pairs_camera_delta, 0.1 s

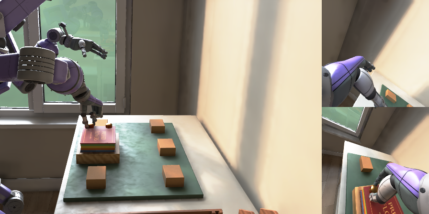R -277 65 1436, -5 95 31, 52 -24 82, 11, tips 15 28 124, 16 65 126, 6 43 74, -10 40 66. L -314 -253 1747, 60 65 -47, -72 18 -67, 96, tips 15 12 123, 21 -106 124, 4 -106 125, -13 -107 122. Base. Camera 625, 5 -95 -31

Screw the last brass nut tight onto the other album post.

R: position x=+0 y=+1 z=+1 rotation rx=-0.7 ry=+14.4 rz=+4.7 grip=-11 thumb thumb_x=+1 thumb_y=+15 thumb_z=-3 index index_x=+2 index_y=-15 index_z=-5 middle middle_x=+0 middle_y=+1 middle_z=-2 ring ring_x=+0 ring_y=+1 ring_z=-2 | L: position x=+0 y=+0 z=+0 | base forward=+0 left=+0 turn_left=+0.0
